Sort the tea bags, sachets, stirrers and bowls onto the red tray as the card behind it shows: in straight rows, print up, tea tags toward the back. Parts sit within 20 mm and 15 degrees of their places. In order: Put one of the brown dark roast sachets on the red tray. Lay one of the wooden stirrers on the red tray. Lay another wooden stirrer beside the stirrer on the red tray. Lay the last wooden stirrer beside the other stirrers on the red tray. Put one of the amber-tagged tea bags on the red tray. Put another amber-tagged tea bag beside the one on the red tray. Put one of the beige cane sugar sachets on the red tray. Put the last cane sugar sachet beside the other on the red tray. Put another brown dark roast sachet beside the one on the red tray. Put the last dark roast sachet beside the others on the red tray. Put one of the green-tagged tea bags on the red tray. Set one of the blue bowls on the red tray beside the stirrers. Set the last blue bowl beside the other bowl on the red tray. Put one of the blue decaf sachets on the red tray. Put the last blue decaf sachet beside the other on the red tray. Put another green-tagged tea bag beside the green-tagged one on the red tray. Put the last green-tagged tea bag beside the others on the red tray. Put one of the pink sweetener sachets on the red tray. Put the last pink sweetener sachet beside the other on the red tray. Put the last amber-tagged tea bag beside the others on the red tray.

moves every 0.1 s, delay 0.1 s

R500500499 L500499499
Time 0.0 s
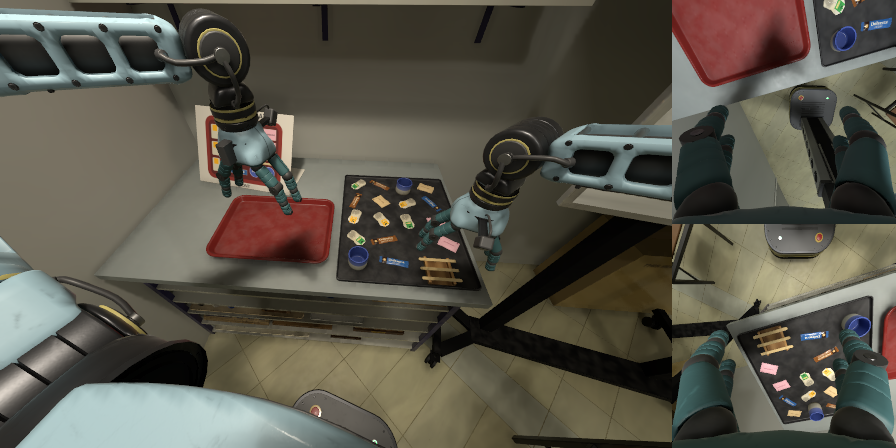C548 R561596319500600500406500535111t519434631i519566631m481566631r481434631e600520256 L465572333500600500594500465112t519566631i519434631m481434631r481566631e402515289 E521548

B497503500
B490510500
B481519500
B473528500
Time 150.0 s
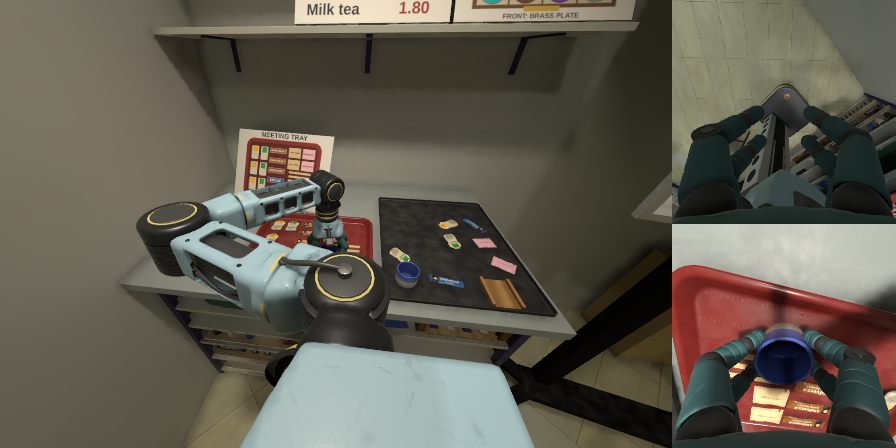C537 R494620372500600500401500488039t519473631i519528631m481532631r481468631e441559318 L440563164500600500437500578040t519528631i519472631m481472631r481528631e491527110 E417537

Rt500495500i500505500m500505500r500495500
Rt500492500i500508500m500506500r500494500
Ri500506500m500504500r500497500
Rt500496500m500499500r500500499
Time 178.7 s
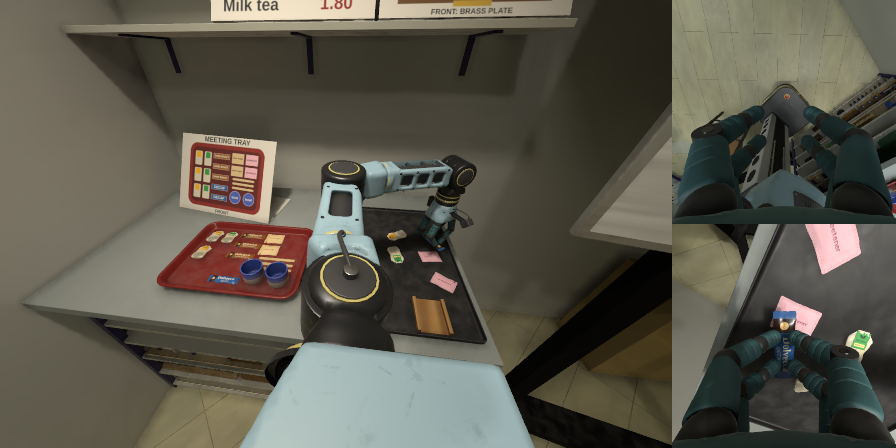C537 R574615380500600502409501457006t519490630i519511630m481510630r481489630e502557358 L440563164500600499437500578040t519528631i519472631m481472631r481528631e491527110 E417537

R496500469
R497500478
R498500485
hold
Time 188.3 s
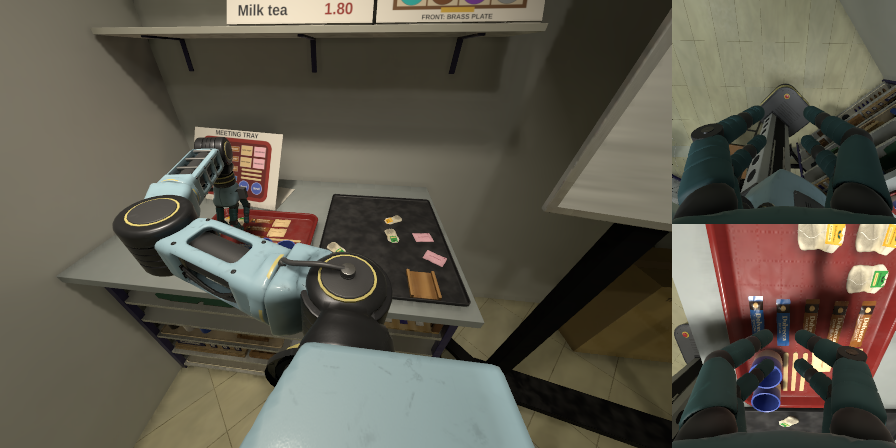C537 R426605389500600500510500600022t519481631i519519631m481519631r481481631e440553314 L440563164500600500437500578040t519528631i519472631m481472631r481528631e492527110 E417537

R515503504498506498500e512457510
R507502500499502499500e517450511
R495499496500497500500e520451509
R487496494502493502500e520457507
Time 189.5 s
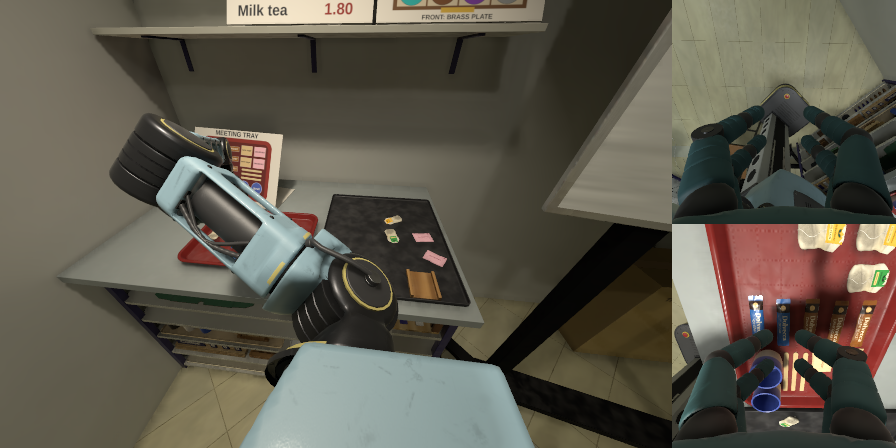C537 R425604389500600500508500600025t519479631i519521631m481521631r481479631e449529319 L440563164500600500437500578040t519528631i519472631m481472631r481528631e492527110 E417537

R525467502501506501500
R547468504500511500500i500505500
R565476506500516500500
R574487507499518500500
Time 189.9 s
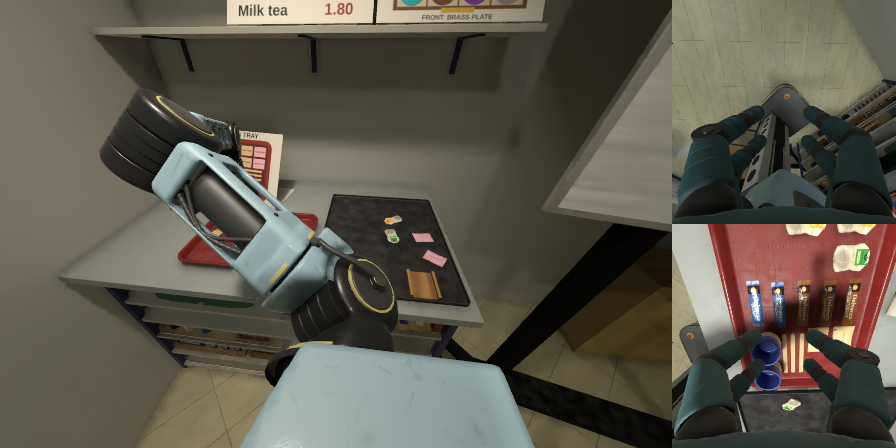C537 R441593391499600501521500598045t519469631i519531631m481531631r481469631e453521317 L440563164500600500437500578040t519528631i519472631m481472631r481528631e492527111 E417537

R578495507499520499500
R580499507499522499500
R580500508500523499500
R581500508500523499500
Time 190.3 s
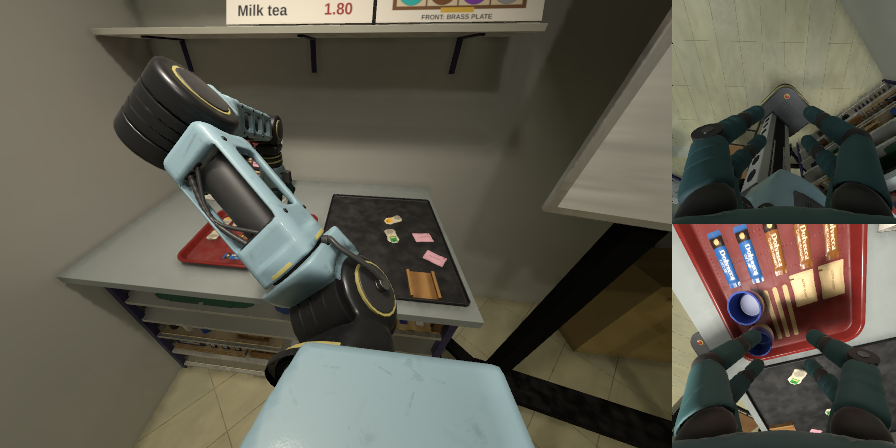C537 R464593393499600500542500591045t519469631i519531631m481531631r481469631e459516320 L440563164500600500437500578040t519528631i519472631m481472631r481528631e492527110 E417537

R580500507500524499500
R580500507500524499500
R580500507500525499500
R581500507500525499500
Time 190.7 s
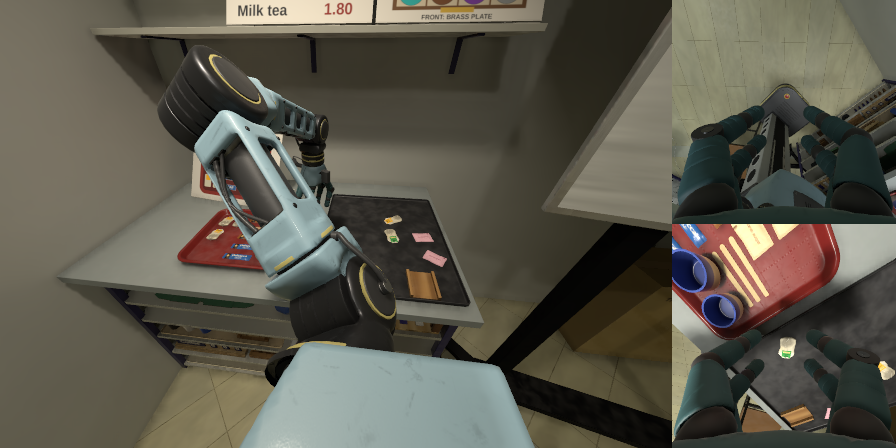C537 R491593396499600500566501575045t519469631i519531631m481531631r481469631e467515328 L440563164500600500437500578040t519528631i519472631m481472631r481528631e491527110 E417537

R581500508500525499500
R581501508500524499500
R581501507500524499500e534514531
R580503507500523499500
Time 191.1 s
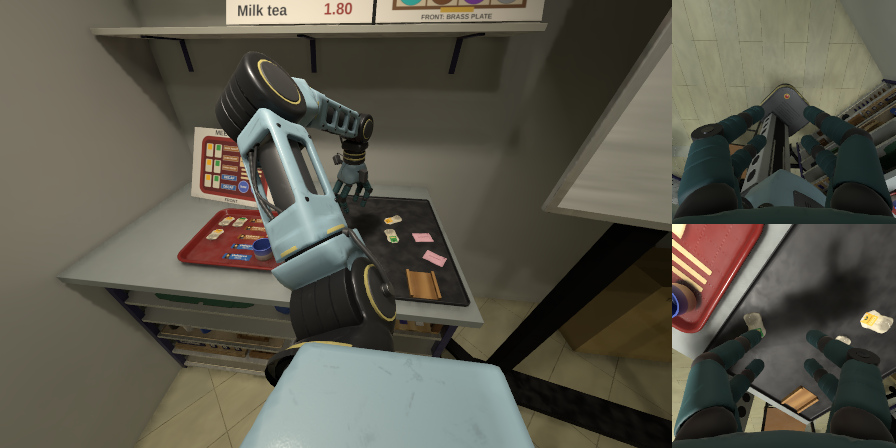C537 R522593400498600500587501550045t519469631i519531631m481531631r481469631e479517338 L440563164500600500437500578040t519528631i519472631m481472631r481528631e491527110 E417537

R578511507500523499500
R573523507500522498500
R559539505500520498500
R543552503501518498500
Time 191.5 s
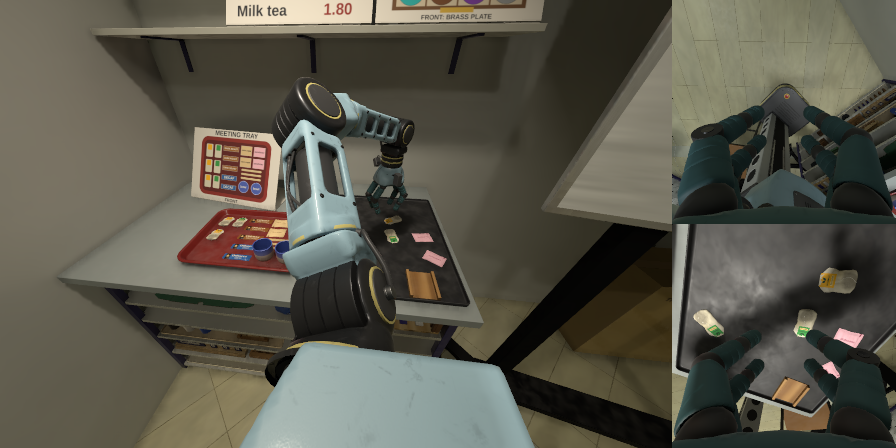C537 R544602402499600499596501526046t519469631i519531631m481531631r481469631e493526348 L440563164500600500437500578040t519528631i519472631m481472631r481528631e491527110 E417537

R525555502501514499500
R512551501501510499500
R504539500501506499500
R501527499
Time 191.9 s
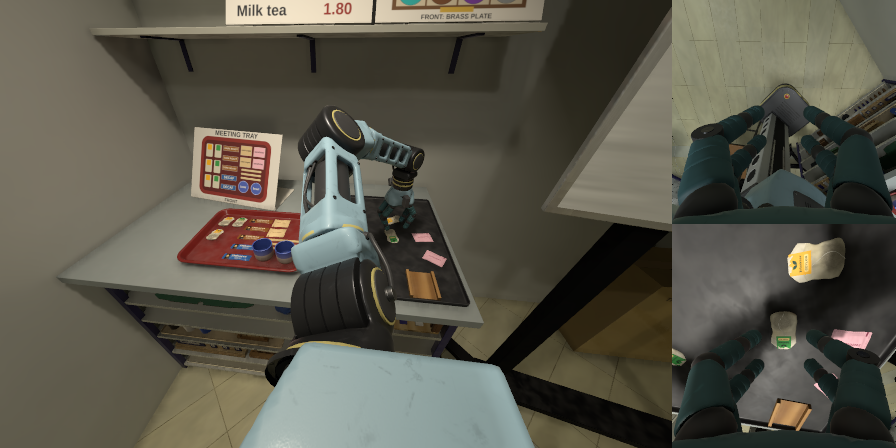C537 R549617403499600499599501515046t519469631i519531631m481531631r481469631e499534353 L440563164500600500437500578040t519528631i519472631m481472631r481528631e491527110 E417537

R501514499
R500506499
hold
hold
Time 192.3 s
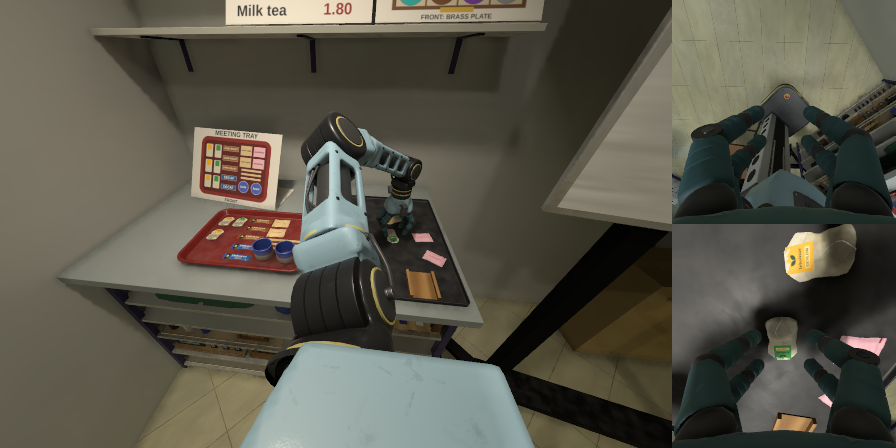C537 R549621403500600500599500515046t519469631i519531631m481531631r481469631e499536353 L440563164500600500437500578040t519528631i519472631m481472631r481528631e491527110 E417537

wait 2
R499501503
R497503505500499500500
R497508505
R498513503
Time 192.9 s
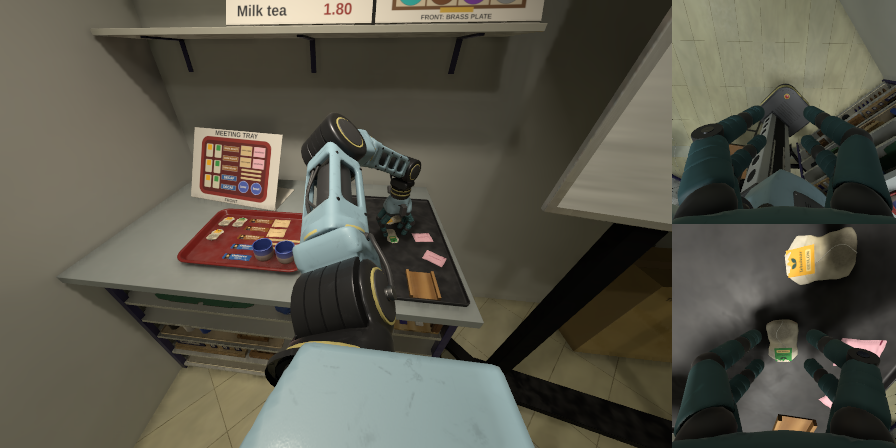C537 R548622404500600500599500515046t519469631i519531631m481531631r481469631e500537354 L440563164500600500437500578040t519528631i519472631m481472631r481528631e491527110 E417537

R499513500
R500510499
hold
hold
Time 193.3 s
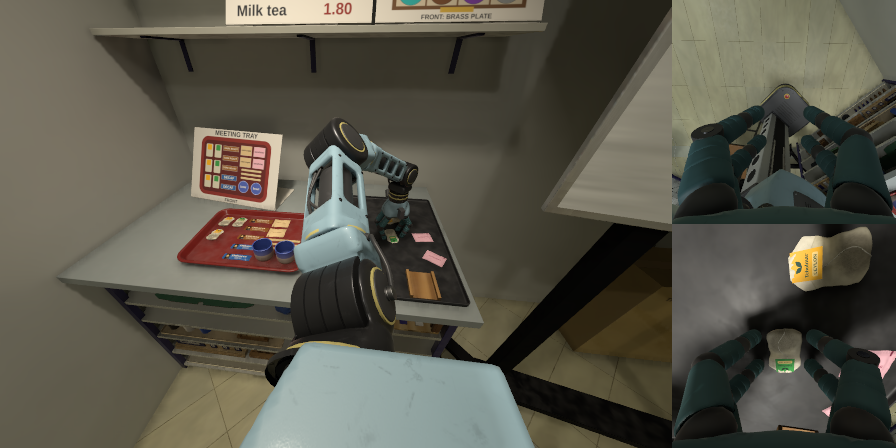C537 R548626404500600500599500515046t519469631i519531631m481531631r481469631e500538354 L440563164500600500437500578040t519528631i519472631m481472631r481528631e491527110 E417537

hold
Rt500505500i500495500m500495500r500505500
hold
hold
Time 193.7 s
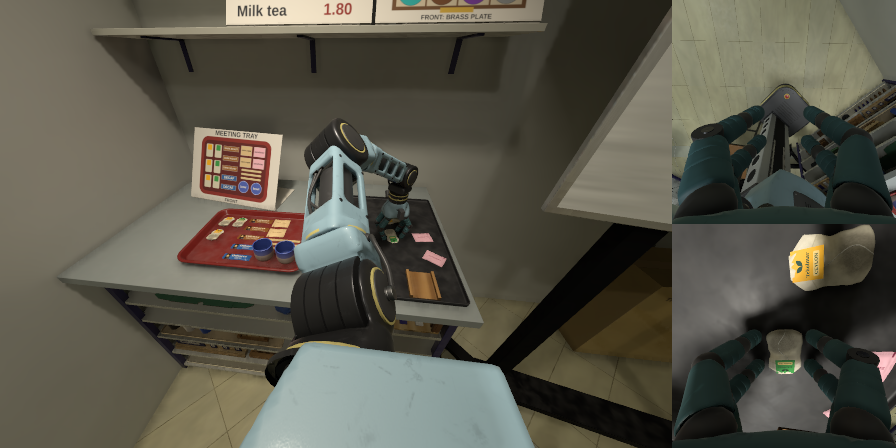C537 R548626404500600500599500515039t519472631i519528631m481528631r481472631e501538354 L440563164500600500437500578040t519528631i519472631m481472631r481528631e491527110 E417537

Rt500505500i500495500m500495500r500505500
Rt500505500i500495500m500495500r500505500
Rt500505500m500495500r500505500
Rt500501500i500501500m500498500r500505500
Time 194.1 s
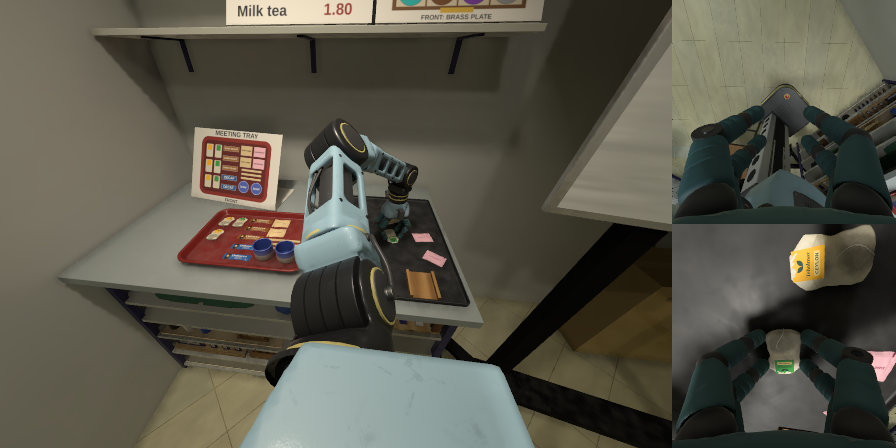C537 R548626405500600500599500515034t519474632i519525631m481525631r481477631e501538354 L440563164500600500437500578040t519528631i519472631m481472631r481528631e491527110 E417537

Rt500502499i500498499m500498499r500502499
hold
R501497500r500500499
R501493500r500501500
R500487500
R500481499
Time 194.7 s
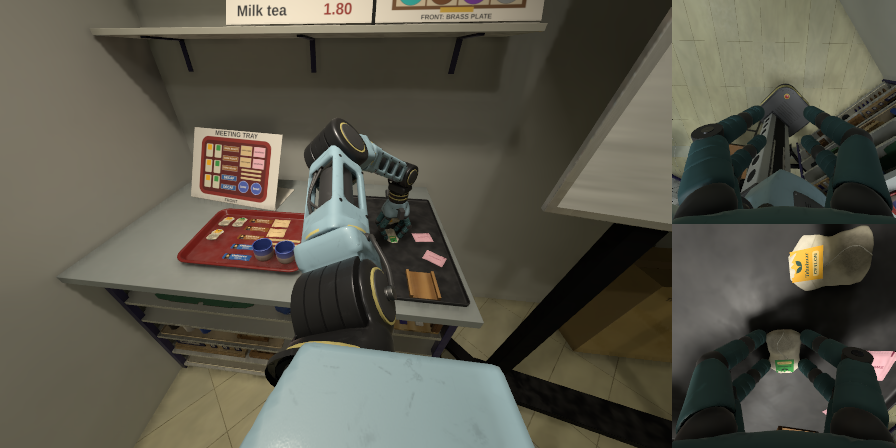C537 R548624404500600500599500515034t519475631i519525631m481523630r481477631e500538354 L440563164500600499437500578040t519528631i519472631m481472631r481528631e491527110 E417537

R500476499
R500475498i500498500
R500481499
hold
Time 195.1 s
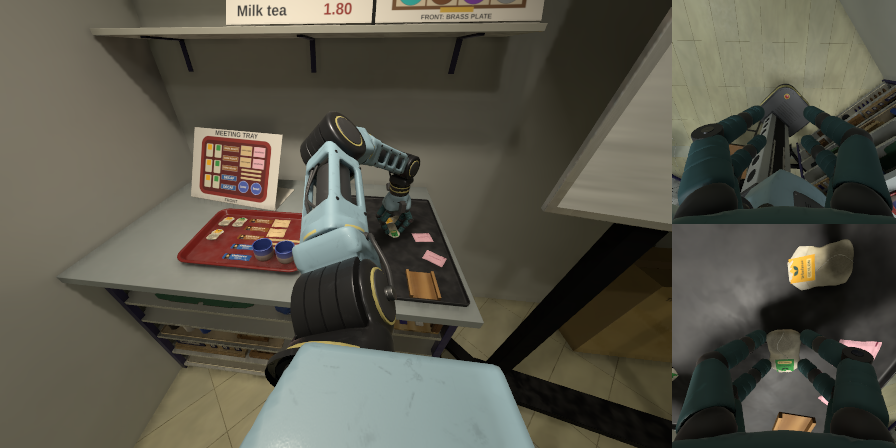C537 R548617404500600500599500515033t519475631i519524631m481523630r481477631e498534353 L440563164500600499437500578040t519528631i519472631m481472631r481528631e491527110 E417537

hold
hold
hold
B502496500
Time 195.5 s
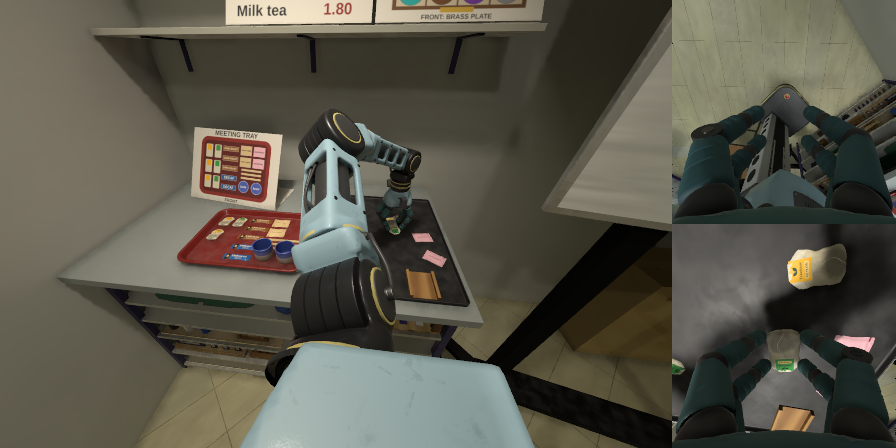C537 R548616404500600500599500515033t519475631i519524631m481523630r481477631e498534353 L440563164500600500437500578040t519528631i519472631m481472631r481528631e491527110 E417537

B507485500
B511474500
B513471500
B510479500
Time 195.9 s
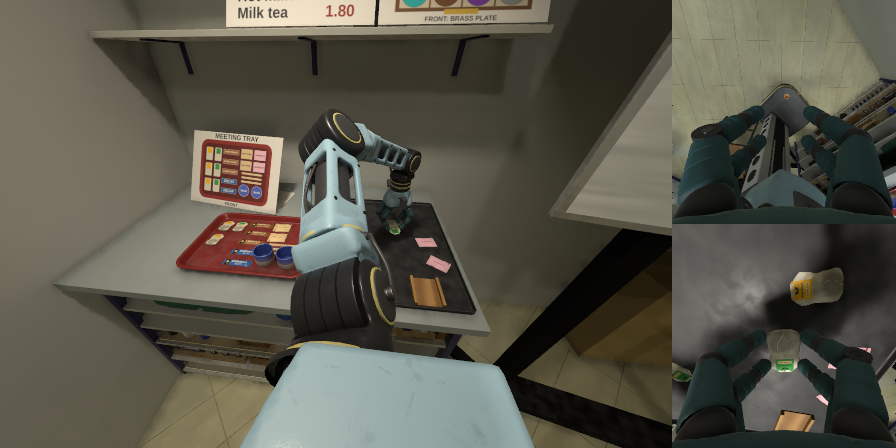C537 R548616404500600500599500515033t519475631i519524631m481523630r481477631e499534350 L440563164500600499437500578040t519528631i519472631m481472631r481528631e492527108 E417537

hold
R502494493
hold
hold
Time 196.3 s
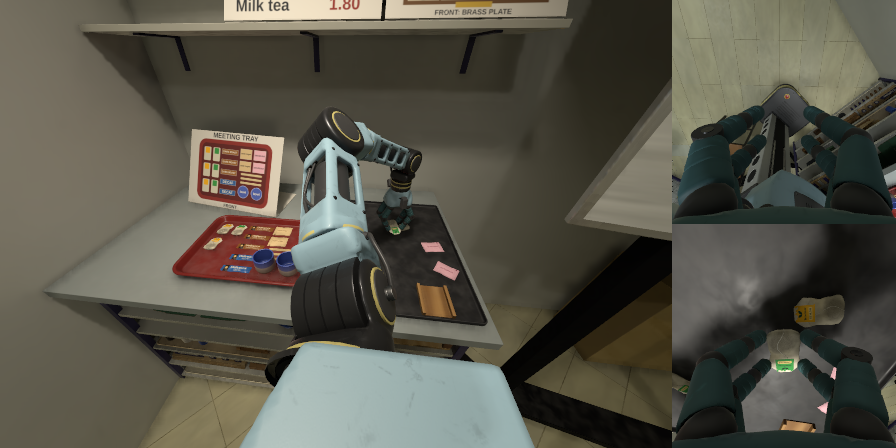C536 R548615405500600501599500515033t519475631i519524631m481523630r481477631e498534354 L440564164499600500437499578040t519528631i519472631m481472631r481528631e491528111 E417537

hold
hold
hold
hold
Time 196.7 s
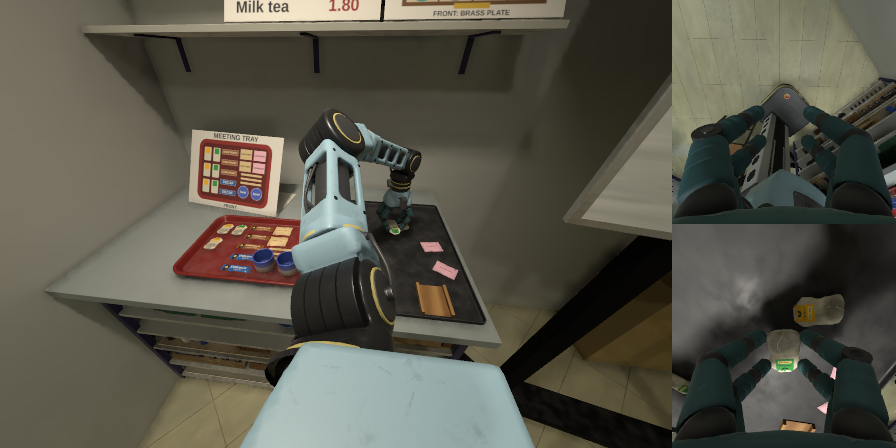C537 R548616404500600500599500515033t519475631i519524631m481523630r481477631e498534352 L440563164500600499437500578040t519528631i519472631m481472631r481528631e491527110 E417537

R488498496
R473499496500503500500
R452500496500516500500
R438499494500530500500
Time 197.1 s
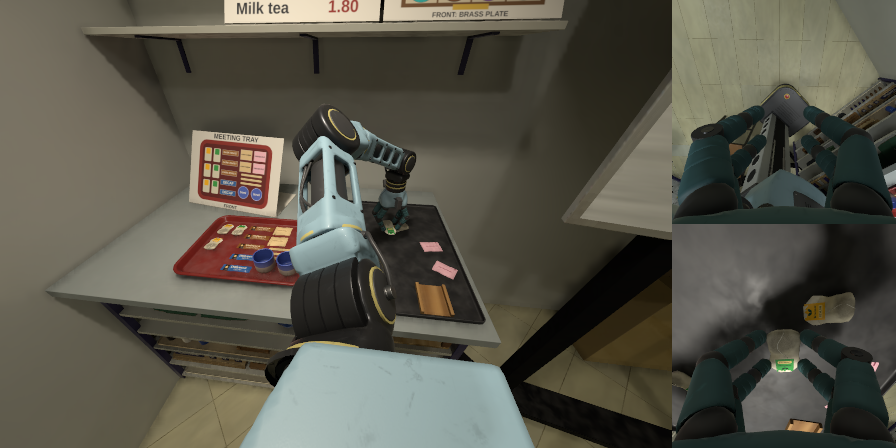C537 R540616404500600500600500510033t519475631i519524631m481523630r481477631e493531351 L440563164500600499437500578040t519528631i519472631m481472631r481528631e491527110 E417537

R430499492500541500500
R429499491500546500500
R431499491500548501500
R434499492500548501500
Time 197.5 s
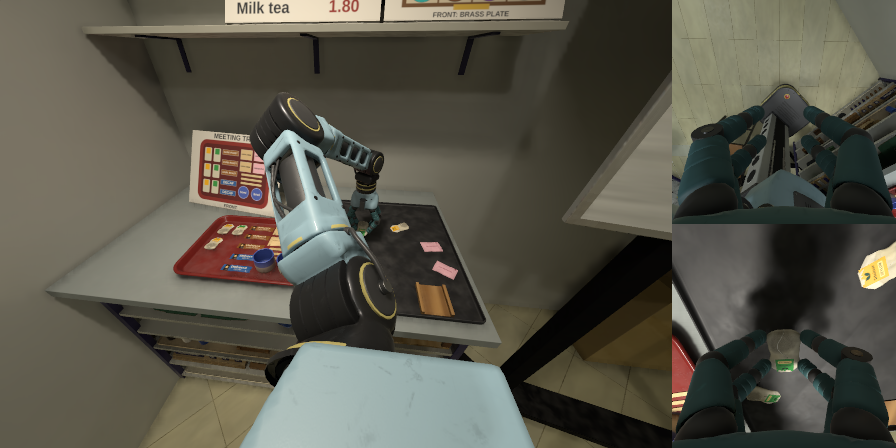C537 R513616401501600501588500453033t519475631i519524631m481523630r481477631e477527344 L440563164500600499437500578040t519528631i519472631m481472631r481528631e491527110 E417537

R437499493500549501500
R439500493500549501500
R441500493499549501500
R443499493500549501500
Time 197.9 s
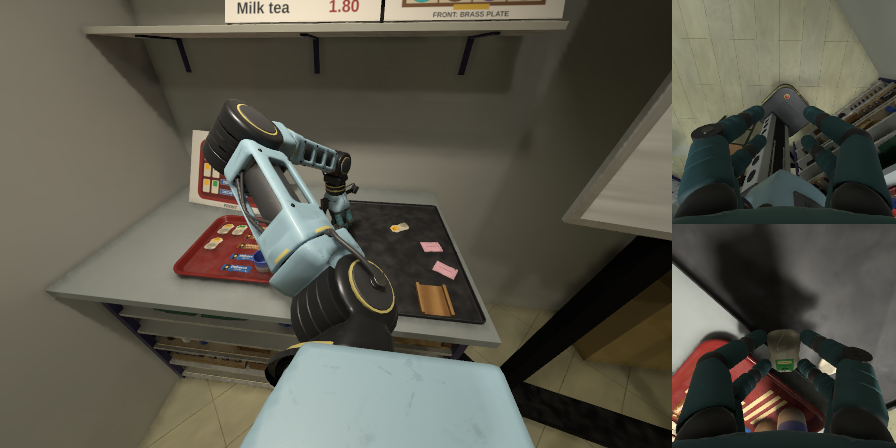C537 R495616399501600501554500416033t519475631i519524631m481523630r481477631e463530336 L440563164500600499437500578040t519528631i519472631m481472631r481528631e491527110 E417537

R443499493500549501500
R444499494500549501500
R444500494500548502500
R444500494500548501500
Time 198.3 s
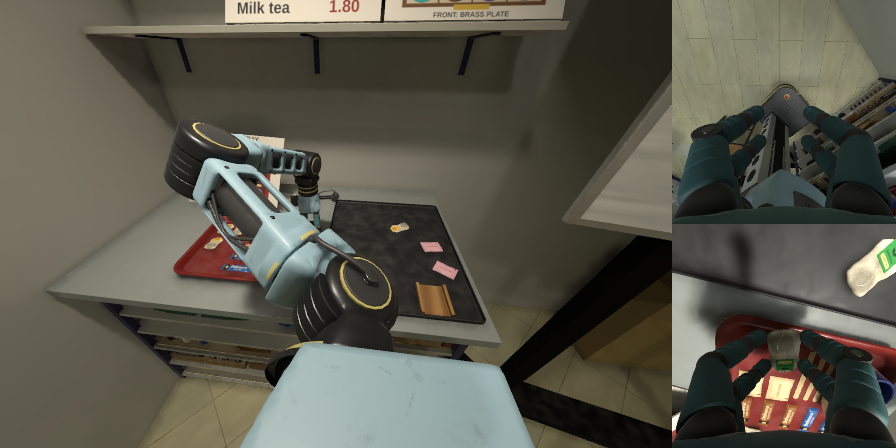C537 R475616397501600501499501400033t519475631i519524631m481523630r481477631e452535328 L440563164500600499437500578040t519528631i519472631m481472631r481528631e491527110 E417537

R444499493500549501500
R443499493500549501500
R443499493500549501500
R442500494500549501500
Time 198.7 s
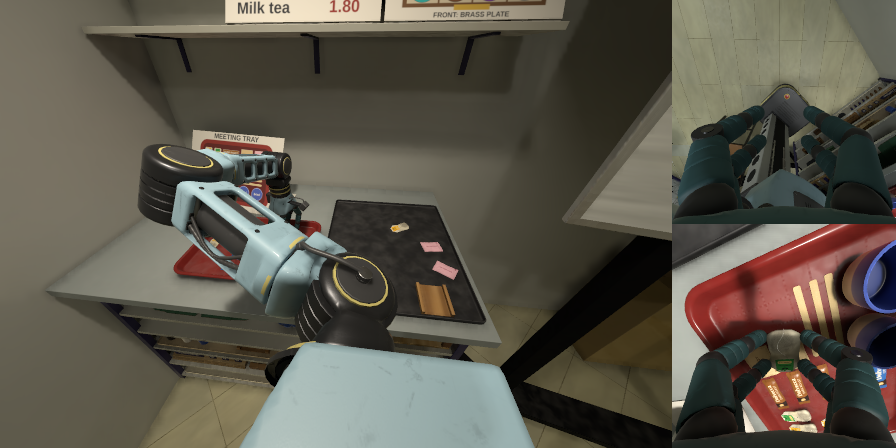C537 R453615394501600500438501421033t519475631i519524631m481523630r481477631e445540321 L440563164500600500437500578040t519528631i519472631m481472631r481528631e492527110 E417537

R440499494500549501500
R438499493500549501500
R436500493500548501500
R435502493501546502500
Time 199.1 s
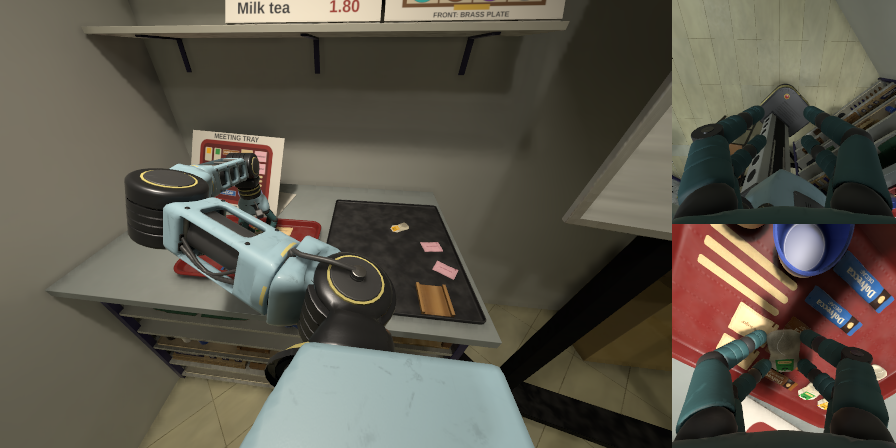C537 R431616392502600500405501468033t519475631i519524631m481523630r481477631e442546317 L440563164500600500437500578040t519528631i519472631m481472631r481528631e492527110 E417537

R439506494501542502500
R447510494501536502500
R460516496500526501500
R474520497500517501500
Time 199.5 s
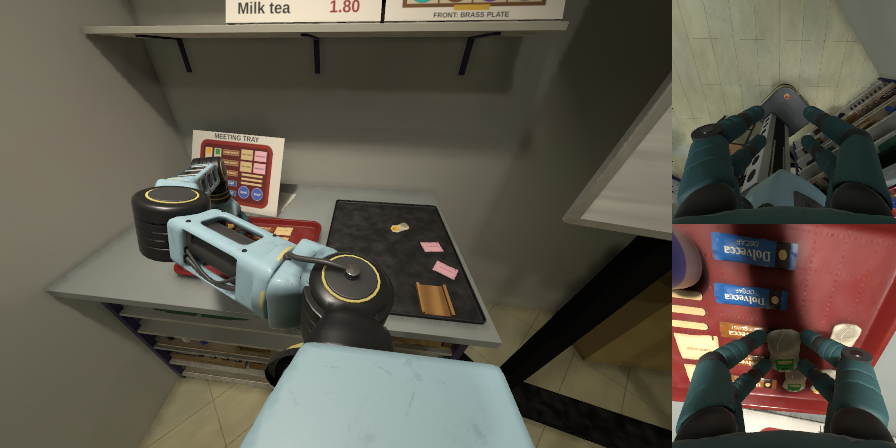C537 R414620389502600500400502507033t519475631i519524631m481523630r481477631e442553319 L440563164500600500437500578040t519528631i519472631m481472631r481528631e492527110 E417537

R487520499500509502500
R495516500
R500510501
R501505501t500501500
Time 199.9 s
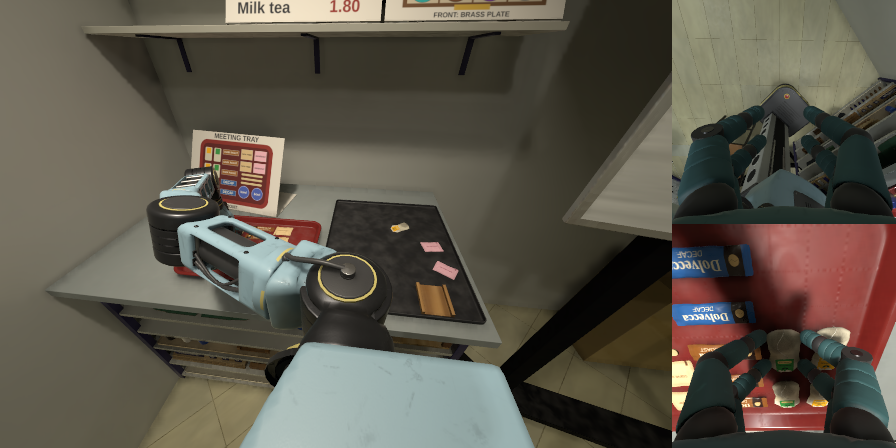C537 R411626389500600500401500513033t519475631i519524631m481523630r481477631e443557321 L440563164500600500437500578040t519528631i519472631m481472631r481528631e492527110 E417537

Rt500501500i500499500
Rt500499500i500501500m500501500r500499500
Rt500497500i500503500m500503500r500497500
hold
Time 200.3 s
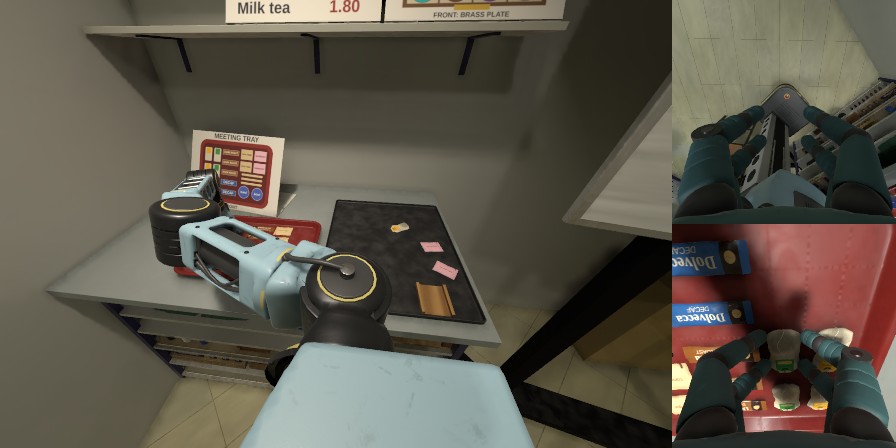C537 R411626389500600500401500513035t519474631i519525631m481524630r481477631e443557321 L440563164500600500437500578040t519528631i519472631m481472631r481528631e492527110 E417537

Rr500496500
Ri500502500m500502500r500497500
hold
Rm500502500r500498500
Rm500501501r500499500
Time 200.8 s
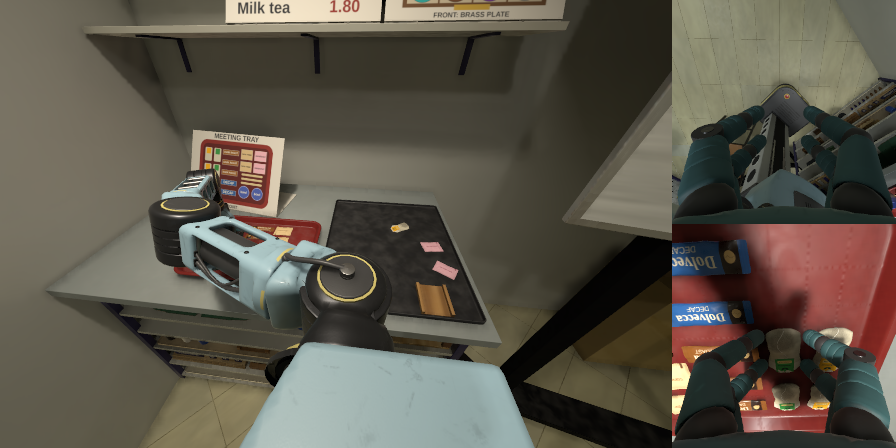C537 R411626389500600500401500513040t519472631i519528631m481527631r481472631e443557321 L440563164500600500437500578040t519528631i519472631m481472631r481528631e492527110 E417537

hold
hold
R501488499t500497500i500503500m500503500r500497500
R503476499
R513461497500496500500m500503500r500497500
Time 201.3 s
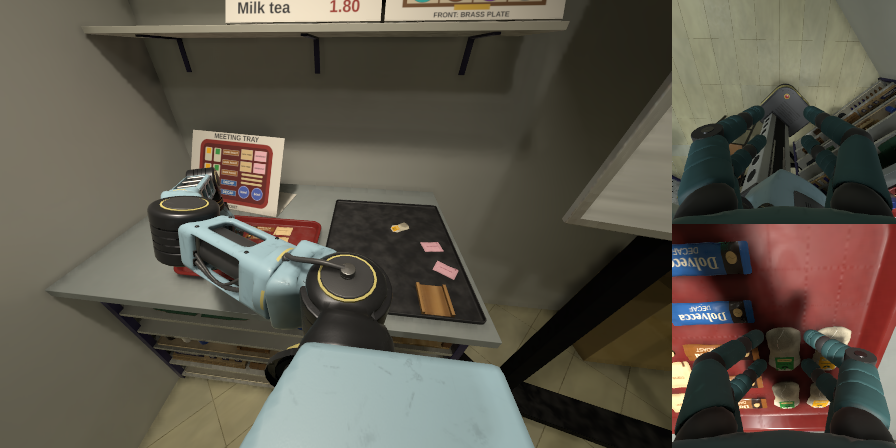C537 R412621389500600500401500513044t519470631i519530631m481530631r481470631e443556320 L440563164500600500437500578040t519528631i519472631m481472631r481528631e492527110 E417537

R526455495500491499500
R544460491500486499500
R558471488500483499500e495469475
R568484487500480499500
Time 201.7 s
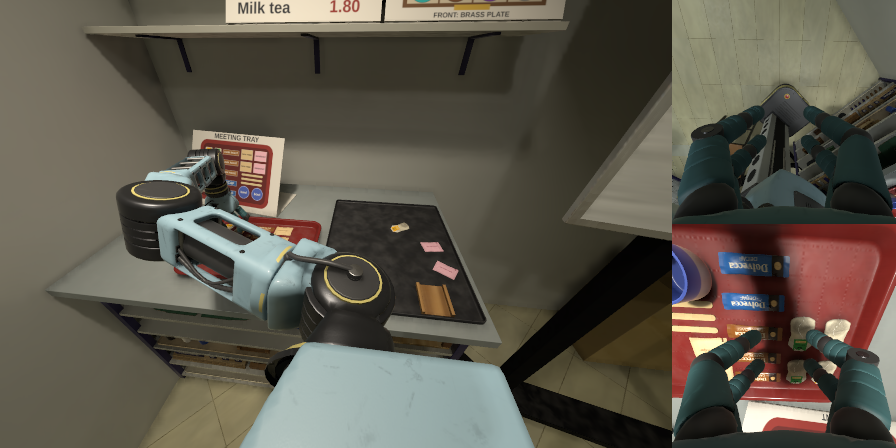C537 R424609387499600501400499499045t519469631i519531631m481531631r481469631e441545313 L440563164500600499437500578040t519528631i519472631m481472631r481528631e492527110 E417537

R572493486500479499500
R573498486499478499500
R573499486499478498500
R574499486499477498500
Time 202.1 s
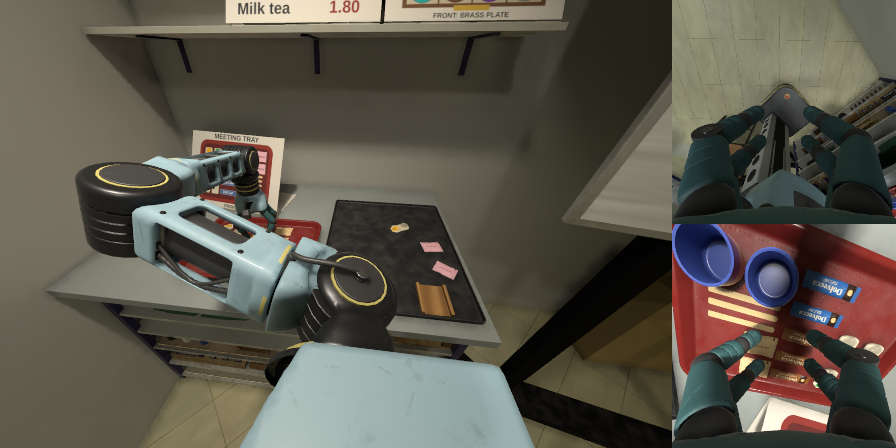C537 R448608383499600501403499474045t519469631i519531631m481531631r481469631e441538308 L440563164500600499437500578040t519528631i519472631m481472631r481528631e492527110 E417537

R574500486499477498500
R574500486500478498500e511482510
R574500486500478499500
R574501485500479499500
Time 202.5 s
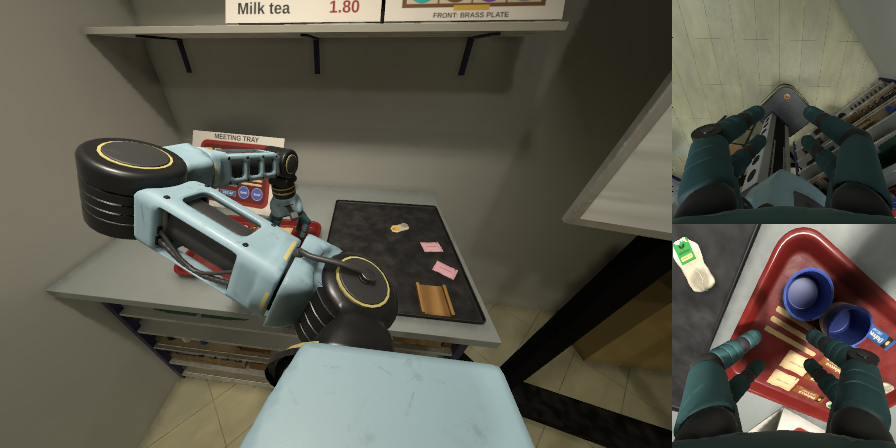C537 R476607378499600501415500447045t519469631i519531631m481531631r481469631e444531311 L440563164500600500437500578040t519528631i519472631m481472631r481528631e491527110 E417537

R573504485499479499500
R569509487499481498500
R563516488499483498500
R548524491500487498500
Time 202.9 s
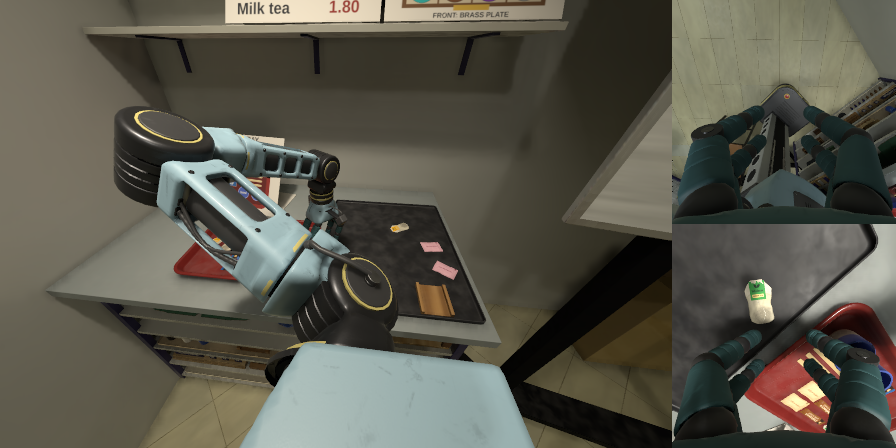C537 R496610375499600500428499431045t519469631i519531631m481531631r481469631e451527320 L440563164500600500437500578040t519528631i519472631m481472631r481528631e491527110 E417537

R532529494500491499500
R516527496
R507521498
R503512499
